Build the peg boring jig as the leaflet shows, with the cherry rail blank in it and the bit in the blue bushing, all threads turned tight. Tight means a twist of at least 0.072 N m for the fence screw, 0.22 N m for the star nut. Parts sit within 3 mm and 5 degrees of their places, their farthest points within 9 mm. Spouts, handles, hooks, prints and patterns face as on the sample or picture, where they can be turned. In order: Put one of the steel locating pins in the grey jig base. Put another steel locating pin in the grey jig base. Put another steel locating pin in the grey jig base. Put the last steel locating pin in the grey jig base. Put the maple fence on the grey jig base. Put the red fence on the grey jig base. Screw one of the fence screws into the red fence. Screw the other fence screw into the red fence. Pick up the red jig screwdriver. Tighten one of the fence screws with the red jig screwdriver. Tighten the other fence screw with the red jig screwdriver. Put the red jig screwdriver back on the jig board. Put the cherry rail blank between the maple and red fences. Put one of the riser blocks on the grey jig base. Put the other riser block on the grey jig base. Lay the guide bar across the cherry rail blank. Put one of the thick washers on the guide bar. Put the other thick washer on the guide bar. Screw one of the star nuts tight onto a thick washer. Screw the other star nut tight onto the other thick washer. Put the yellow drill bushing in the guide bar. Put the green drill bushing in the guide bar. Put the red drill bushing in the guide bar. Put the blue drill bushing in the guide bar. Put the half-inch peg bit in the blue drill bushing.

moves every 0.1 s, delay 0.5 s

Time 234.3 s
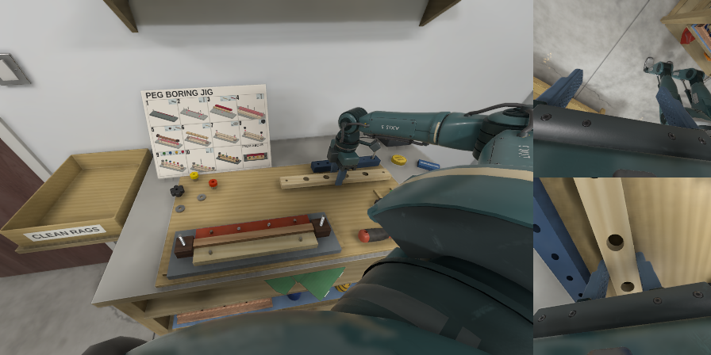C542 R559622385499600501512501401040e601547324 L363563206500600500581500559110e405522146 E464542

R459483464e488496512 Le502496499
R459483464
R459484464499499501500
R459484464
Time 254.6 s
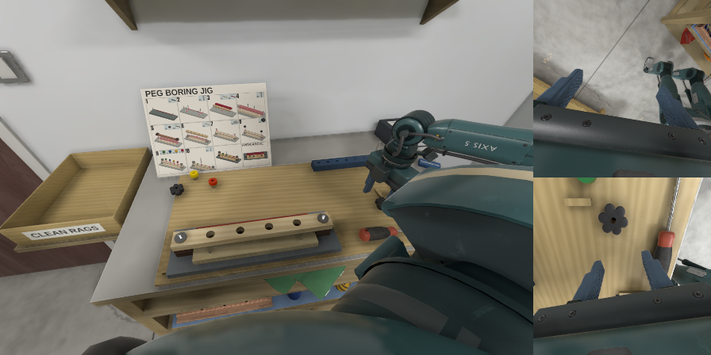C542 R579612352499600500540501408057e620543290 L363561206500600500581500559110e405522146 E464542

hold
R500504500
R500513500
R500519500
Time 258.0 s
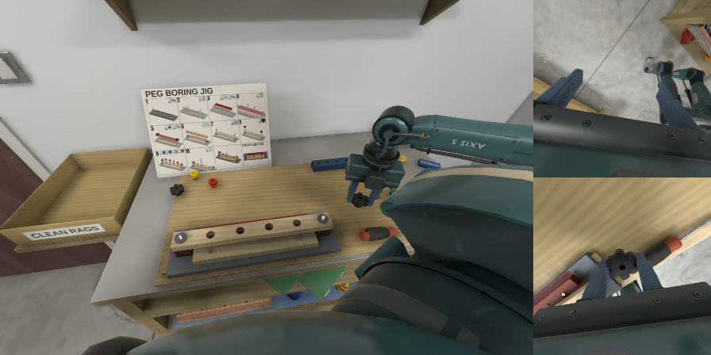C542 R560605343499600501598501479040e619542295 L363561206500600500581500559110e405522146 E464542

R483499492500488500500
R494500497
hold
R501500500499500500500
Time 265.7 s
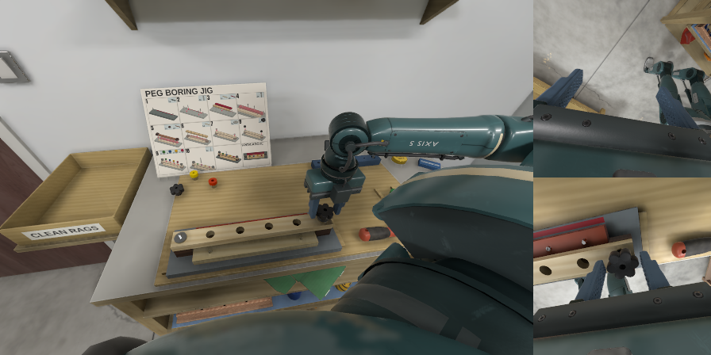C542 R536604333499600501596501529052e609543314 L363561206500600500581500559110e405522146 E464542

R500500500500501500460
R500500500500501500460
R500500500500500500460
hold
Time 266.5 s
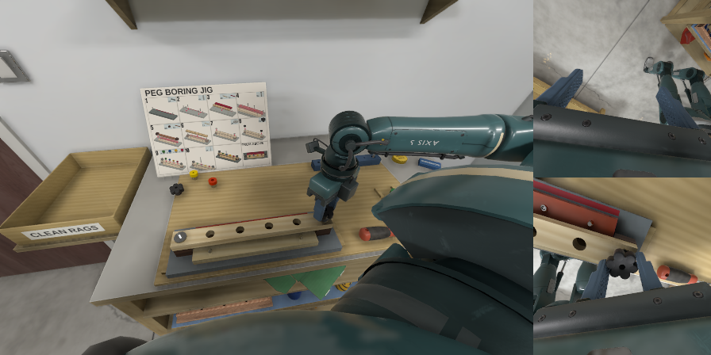C542 R536604333499600500576500565040e609543314 L363561206500600500581500559110e405522146 E464542

R500500499500557500500
R500500499500557500500
R500500500500557500500
R500500500500557500500
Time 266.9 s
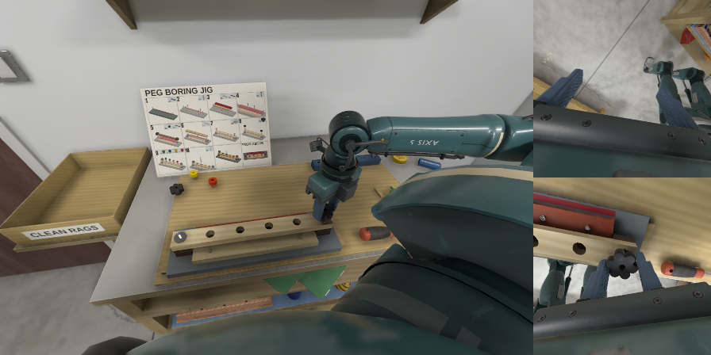C542 R536604333499600500588500547040e609543314 L363561206500600500581500559110e405522146 E464542

R500500500500557500500
R499500500500557500500
R499500500500557500500
R499500500500557500500
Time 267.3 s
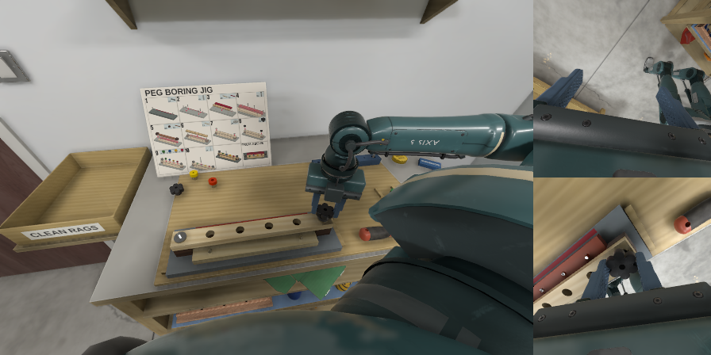C542 R537604333499600500594501467040e609543314 L363561206500600500581500559110e405522146 E464542

R499500500500557500500
R499500500500557500500
R499500500500557500500e500504500 Le500499500
R499500500501557500500
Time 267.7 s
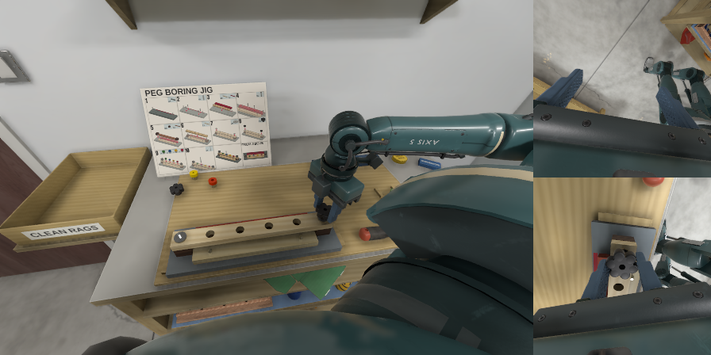C542 R537604333500600500540500408040e609543314 L363561206500600500581500559110e405522146 E464542

R499500500501556500500
R499500500500557500500
R500500500500557500500
R500500500500557500500
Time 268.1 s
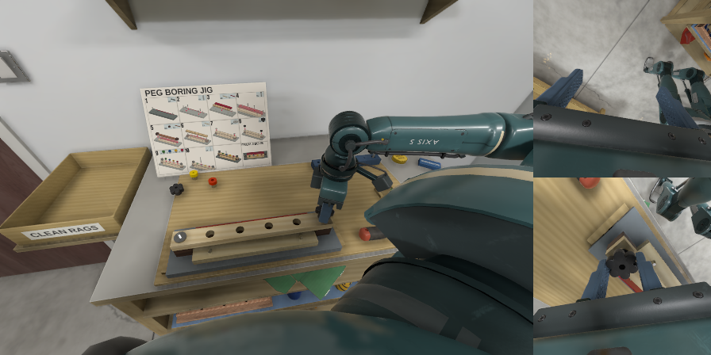C542 R537604333499600500459500409040e609543314 L363561206500600500581500559110e405522146 E464542

R500500500500557500500
R500500500500557500500
R500500500500557500500
R500500500500557500500
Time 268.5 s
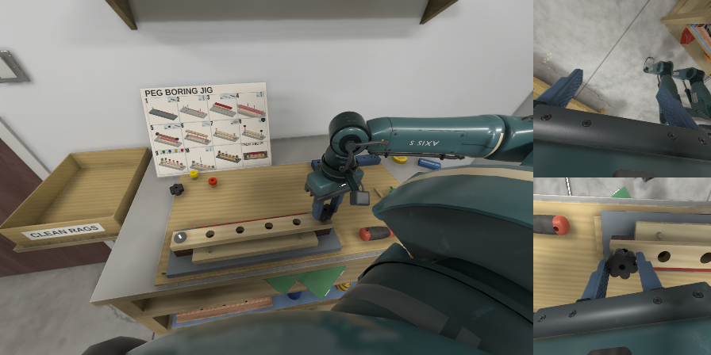C542 R536604333499600500405499468040e609544314 L363561206500600500581500559110e405522146 E464542

R500500500500557500500
R500501500500557500500
R500501500500553500512
R500500500500534500500
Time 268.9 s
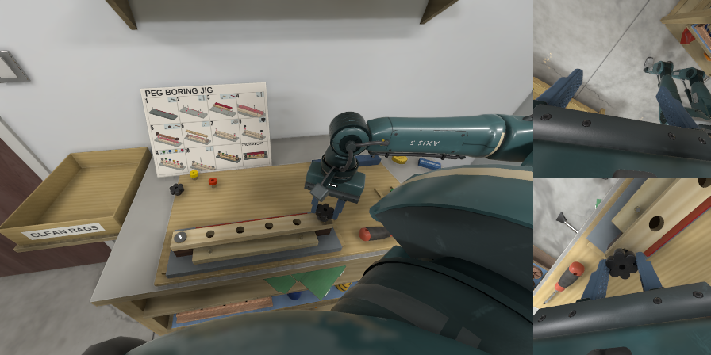C542 R536604333499600500412499548040e609543314 L363561206500600500581500559110e405522146 E464542

R500500500500513500500
hold
hold
hold
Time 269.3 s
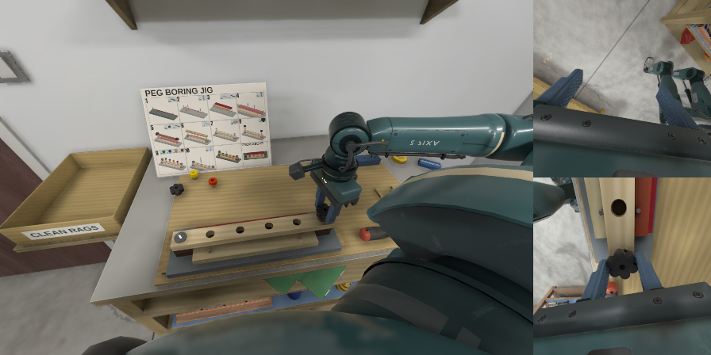C542 R536604333499600500476499597041e609543314 L363561206500600500581500559110e405522146 E464542

R500500500500477500500
R500500500500454500500e500503501
R500500500500444500500
R500500500500443500500
R500500500500443500500
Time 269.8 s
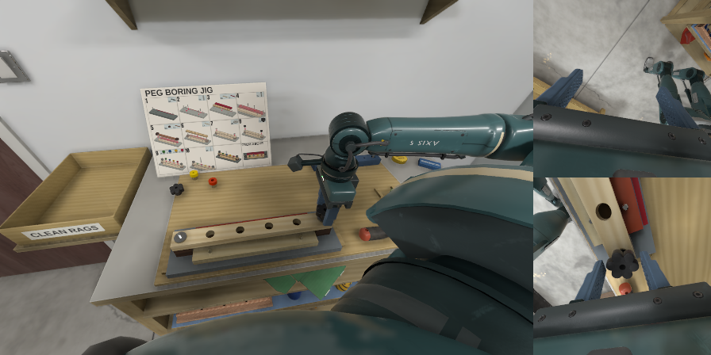C542 R536604333499600500496500600052e609543314 L363561206500600500581500559110e405522146 E464542

R500500500500443500500
R500500501500443500500
R500500500500443500500
R500500500500444500500
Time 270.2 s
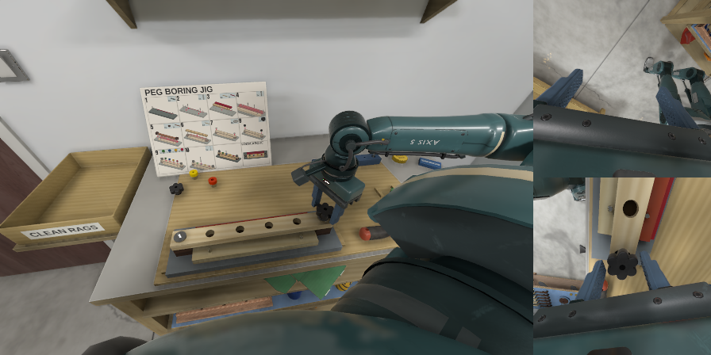C542 R536604333499600500438499578052e609543314 L363560206500600500581500559110e405522146 E464542

R500500500500444500500
R500500500500443500500
R500500500500443500500
R500500500500443500500
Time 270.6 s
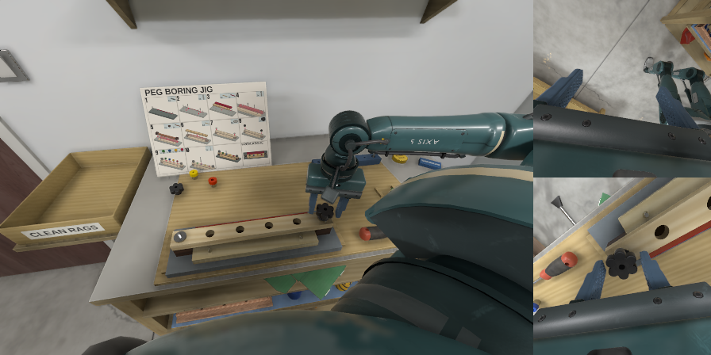C542 R536604333499600500400499507052e609543314 L363560206500600500581500559110e405522146 E464542

R500500500500443500500e501503499 Le499500500
R500500500500443500500
R499499500500443500500
R500501500500443500500
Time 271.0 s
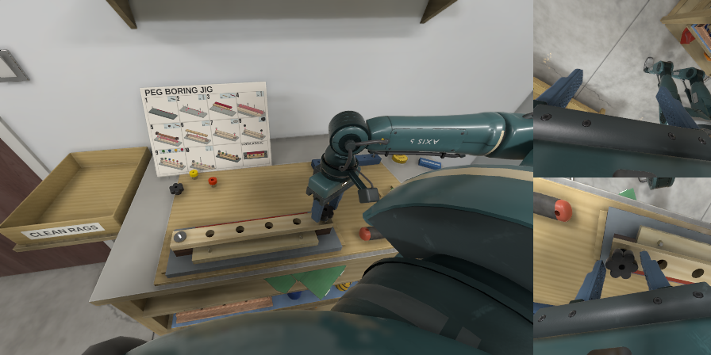C542 R536604333500600500427500432052e609542315 L363560206500600500581500559110e405522146 E464542

R500500500500443500500
R500500500500443500500
R500500500499444500500
R500500500499444500500
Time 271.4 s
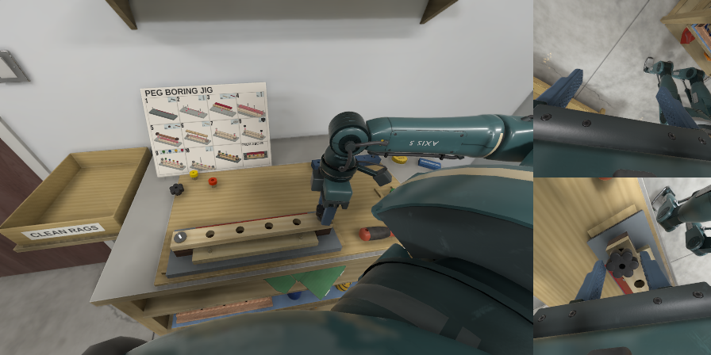C542 R536604333499600501501501400052e609543314 L363561206500600500581500559110e404523146 E464542

R500500500500443500500
R500500500500443500500
R500500500500443500500
R500500500500443500500
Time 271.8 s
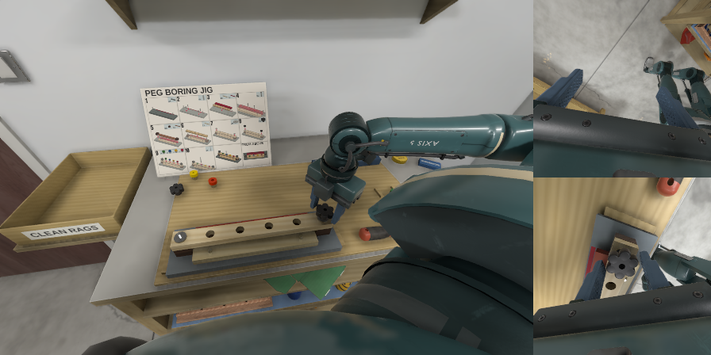C542 R536604333499600501574501433052e609543314 L363561206500600500581500559110e404523146 E464542

R500500500500447500500
R501500500500466500500
R501500500500487500500
R500500500
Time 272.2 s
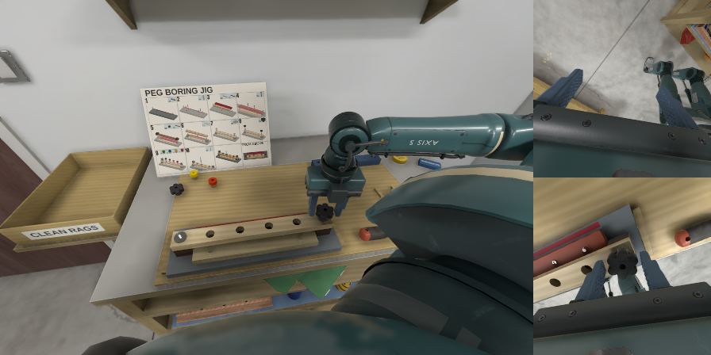C542 R536604333499600500600501509052e609543315 L363561206500600500581500559110e405523146 E464542

R500500500500500500460
R500500500500500500460
R500500500500500500460
R500500500500500500460
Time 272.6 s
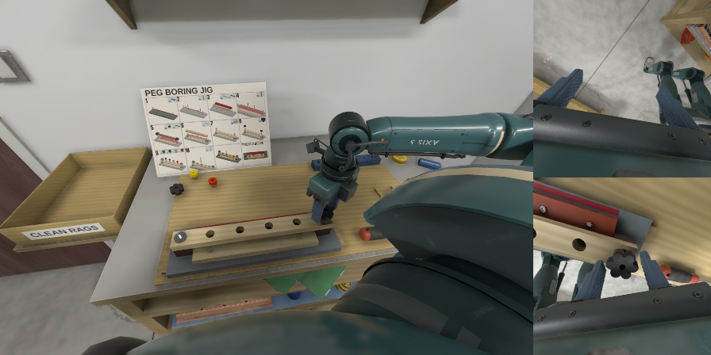C542 R537604333499600500576501564052e609542314 L363561206500600500581500559110e405523146 E464542

R500500500500500500490
R500500500500500500490
R500500500500500500490
hold
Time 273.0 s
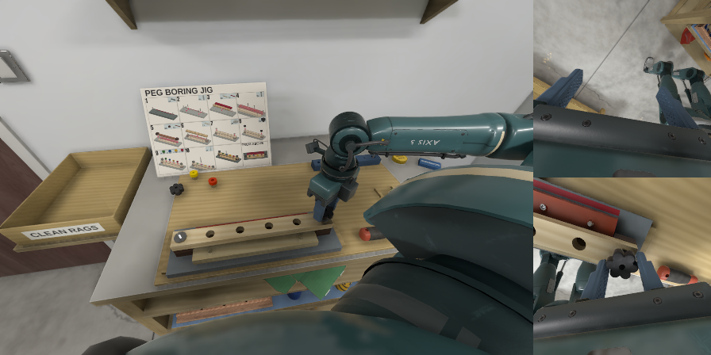C542 R536604333499600500576501565041e609542314 L363561206500600500581500559110e405523146 E464542

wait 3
R500500500500523500500
R500500500500546500500
R500500500500556500500
R500500500500557500500
R500500500500557500500
R500500500500557500500
R500500500500557500500
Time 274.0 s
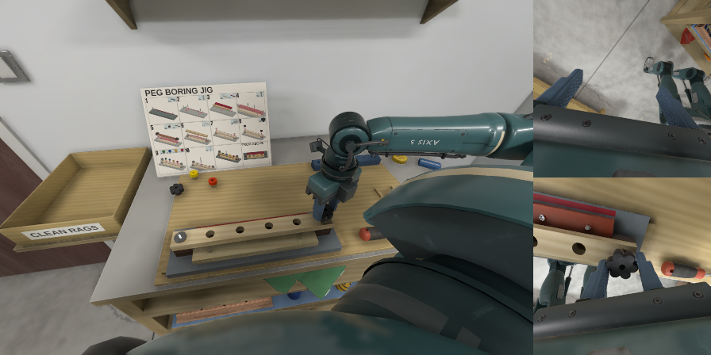C542 R536604333499600500588501547041e609542314 L363561206500600500581500559110e405523146 E464542

R500500500500557500500
R500500500500557500500
R500500500500557500500
R500500500500557500500
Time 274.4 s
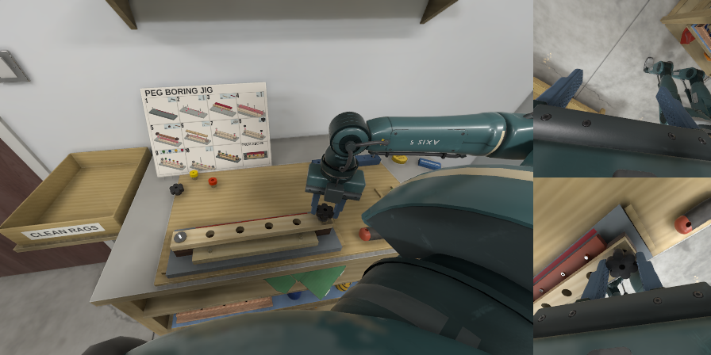C542 R536604333499600500594501467041e609542314 L363561206500600500581500559110e405523146 E464542

R500500500500557500500
R500500500500557500500
R500500500500557500500
R500500500500557500500e500503501
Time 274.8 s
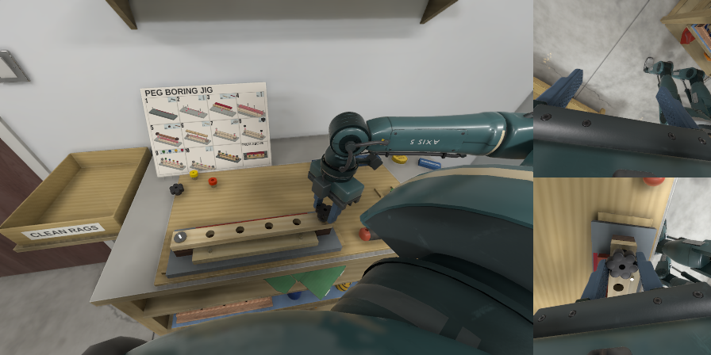C542 R537604333499600500540501408041e609542314 L363561206500600500581500559110e405523146 E464542

R500500500500557500500
R500500500500557500500
R500500500500557500500
R500500500500557500500
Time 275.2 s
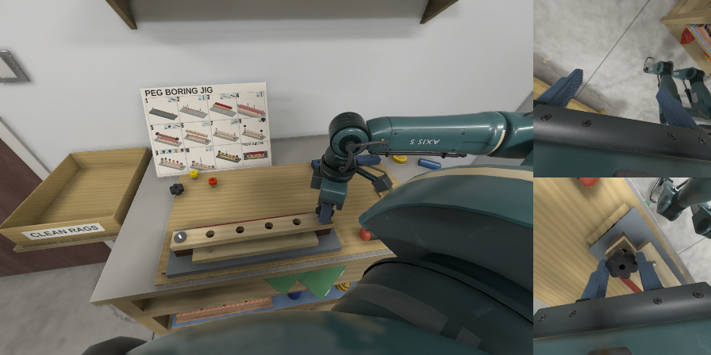C542 R537605333499600500459500409041e609542314 L363561206500600500581500559110e405523146 E464542

R500500500500557500500
R500500500500557500500
R500500500500557500500
R500500500500557500500
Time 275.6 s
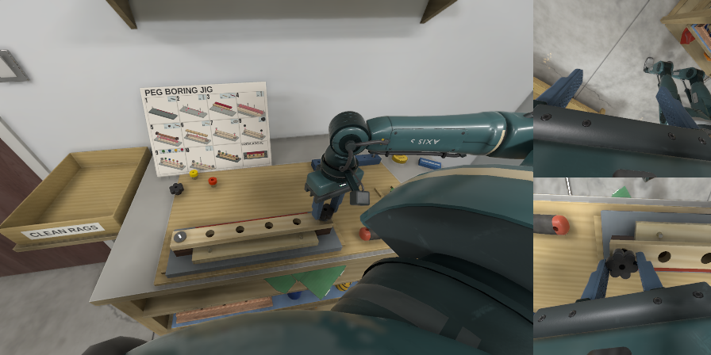C542 R537604333499600500405500468041e609542314 L363560206500600500581500559110e404523146 E464542

R500500500500557500500
R500500500500557500500
R500500500500553500511
R500500500500534500500
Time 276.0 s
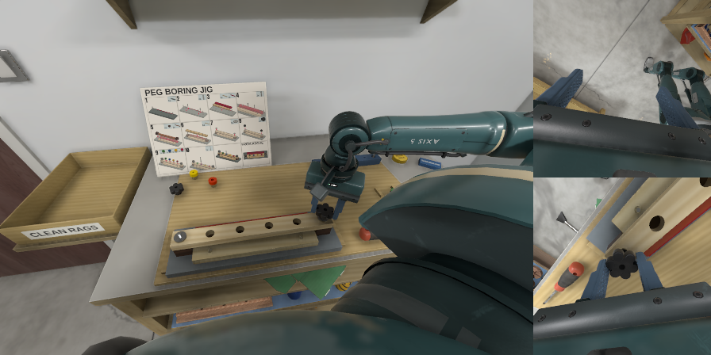C542 R536604333499600500412499548041e609542314 L363560206500600500581500559110e404523146 E464542

R500500500500513500500
hold
hold
hold
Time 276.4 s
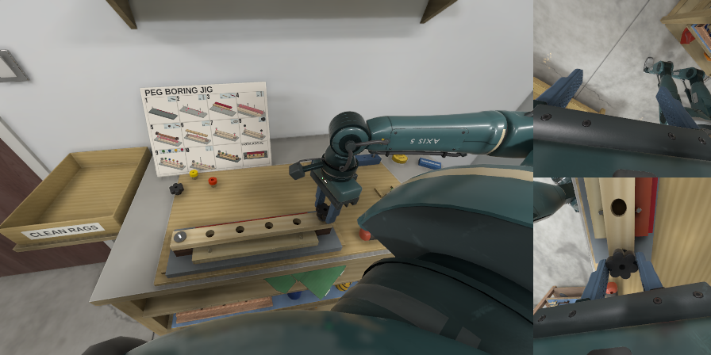C542 R536604333499600500476500597041e609541314 L363560206500600500581500559110e404523146 E464542

R500500500500477500500
R500500500500454500500
R500500500500444500500
R500500500500443500500
R500500500500443500500
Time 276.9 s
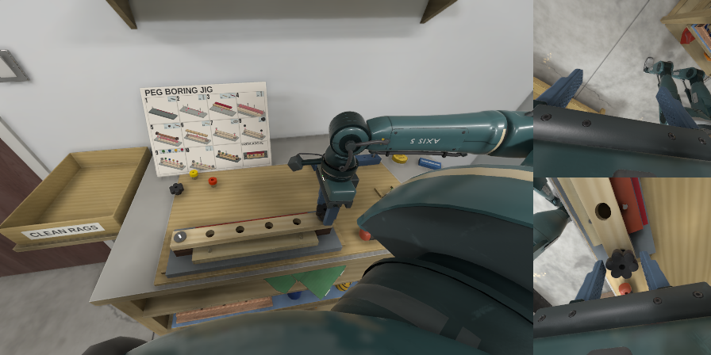C542 R537604333499600500496500600052e609541314 L363560206500600500581500559110e404523146 E464542

R500500500500443500500
R500500500500443500500
R500500500500444500500
R500500500500444500500
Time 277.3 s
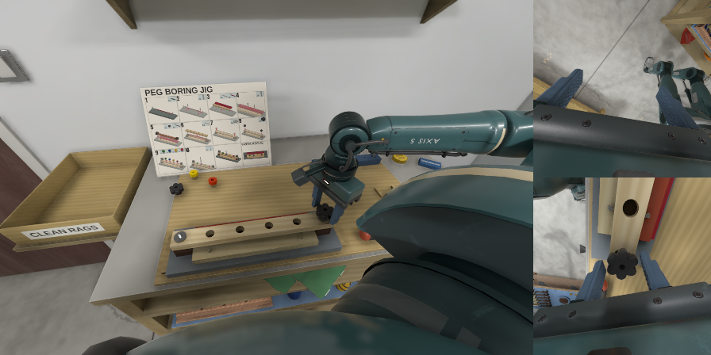C542 R537604333499600500438500578052e609541314 L363560206500600500581500559110e404523146 E464542

R500500500500443500500
R500500500500443500500
R500500500500443500500
R500500500500443500500
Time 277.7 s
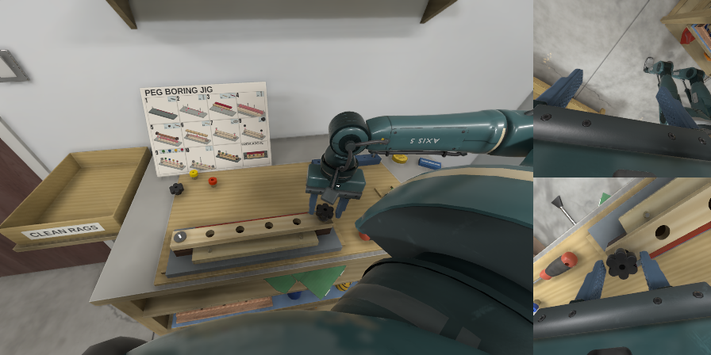C542 R537604333500600500400500507052e609541315 L363560206500600500581500559110e404523146 E464542

R500500500500443500500
R500500500500443500500
R500500500500443500500e501502500
R500500500500444500500
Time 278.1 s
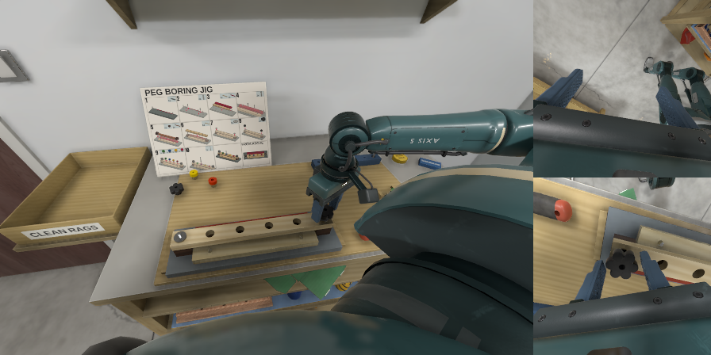C542 R537604333500600500427500432052e609541315 L363560206500600500581500559110e404523146 E464542

R500500500499443500500
R500500500499443500500
R500500500500443500500
R500500500500443500500
